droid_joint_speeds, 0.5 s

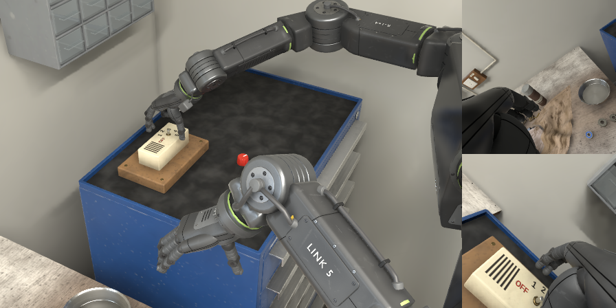R joints 89 30 -101 72 58 -60 68, 685 -177 92, 1 1 -100, 97 -23 0, 70, tips 12 -2 105, 20 80 105, 5 81 106, -8 35 51, -18 33 46. L joints 74 80 -55 124 73 -80 42, 467 326 244, 0 0 -100, -100 0 0, 81, tips 13 10 103, 18 -89 104, 3 -90 105, -11 -90 102, -24 -88 86. Torso joints 838. Base. Camera 327 853 848, 15 -78 -60, -98 -21 3

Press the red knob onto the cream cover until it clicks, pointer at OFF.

[0.03, 0.30, 0.05, 0.32, 0.19, 0.22, -0.60, 0.42, 0.000, 0.022, 0.000, 0.000, -0.024, 0.000, 0.000, -0.023, 0.000, 0.000, -0.001, 0.003, 0.000, 0.000, 0.002, 0.00, 0.00, 0.00, 0.00, 0.00, 0.00, 0.00, 0.00, 0.000, 0.000, 0.000, 0.000, 0.000, 0.000, 0.000, 0.000, 0.000, 0.000, 0.000, 0.000, 0.000, 0.000, 0.000, 0.000, 0.000, 0.000, 0.000]
